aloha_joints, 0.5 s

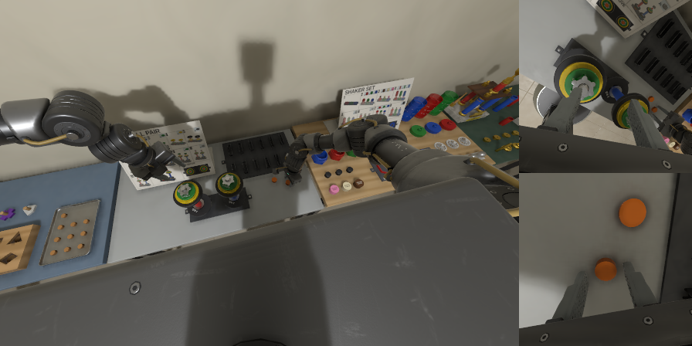R joints 57 27 -109 69 -48 -16 -148, 462 -263 23, 0 0 -100, 99 17 0, 46. L joints 92 41 -105 123 -64 -13 15, 461 202 339, 14 -20 -97, 42 -87 25, 61. Torso joints 928. Base. Head -14 62. Camera 113 -16 859, 46 -11 -88, -24 -97 0
[1.602, 0.709, -1.831, 2.144, -1.124, -0.220, 0.268, 0.55, 0.991, 0.463, -1.910, 1.208, -0.830, -0.282, -2.583, 0.42, 0.928, 0.000, 0.000, 0.000, -0.241, 1.080]

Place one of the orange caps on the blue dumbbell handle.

[1.601, 0.710, -1.831, 2.143, -1.124, -0.220, 0.267, 0.55, 0.968, 0.438, -1.918, 1.147, -0.800, -0.264, -2.609, 0.42, 0.928, 0.000, 0.000, 0.000, -0.240, 1.080]
